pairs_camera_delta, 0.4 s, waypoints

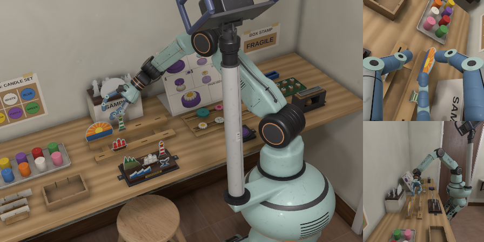R -288 -33 1773, -70 71 11, -44 -54 71, 39, tips 0 -28 147, 24 14 146, -24 14 147. Base. Camera 1250, -4 -78 -62

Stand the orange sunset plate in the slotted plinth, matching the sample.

position x=-58 y=+3 z=+34 rotation rx=-0.5 ry=-0.4 rz=+1.1 grip=+1 index index_x=+0 index_y=+0 index_z=+0 middle middle_x=+0 middle_y=+0 middle_z=+0
